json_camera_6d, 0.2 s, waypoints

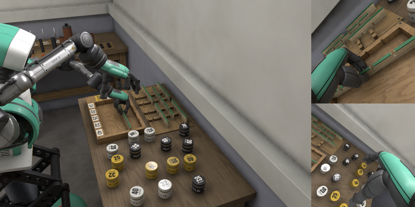R -125 -37 906, 1 84 54, 94 -19 29, 96, tips 15 -12 123, 24 105 124, 6 106 125, -10 40 67, -22 39 60. L -164 43 1323, 3 83 56, -94 21 -26, 2, tips 15 -38 124, 23 -55 125, 6 -54 125, -10 -43 56, -22 -42 51. Base. Camera 1642, -1 -84 -54
{"right": {"position": [-0.125, -0.037, 0.906], "rotation": [-0.344, -0.500, 0.795, 0.939, -0.191, 0.285], "gripper": 0.096, "thumb": [0.015, -0.012, 0.123], "index": [0.024, 0.105, 0.124], "middle": [0.006, 0.106, 0.125], "ring": [-0.010, 0.040, 0.067], "little": [-0.022, 0.039, 0.060]}, "left": {"position": [-0.164, 0.043, 1.323], "rotation": [0.326, 0.519, -0.790, -0.945, 0.205, -0.255], "gripper": 0.002, "thumb": [0.015, -0.038, 0.124], "index": [0.023, -0.055, 0.125], "middle": [0.006, -0.054, 0.125], "ring": [-0.010, -0.043, 0.056], "little": [-0.022, -0.042, 0.051]}, "base": [0.000, 0.000, 0.000]}

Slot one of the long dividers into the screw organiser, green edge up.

{"right": {"position": [-0.124, -0.037, 0.906], "rotation": [-0.344, -0.500, 0.795, 0.939, -0.191, 0.285], "gripper": 0.096, "thumb": [0.015, -0.012, 0.123], "index": [0.024, 0.106, 0.124], "middle": [0.005, 0.106, 0.125], "ring": [-0.010, 0.040, 0.067], "little": [-0.021, 0.039, 0.060]}, "left": {"position": [-0.164, 0.044, 1.323], "rotation": [0.326, 0.520, -0.790, -0.945, 0.204, -0.256], "gripper": 0.003, "thumb": [0.015, -0.037, 0.124], "index": [0.023, -0.056, 0.125], "middle": [0.006, -0.055, 0.125], "ring": [-0.010, -0.041, 0.056], "little": [-0.021, -0.041, 0.051]}, "base": [0.000, 0.000, 0.000]}
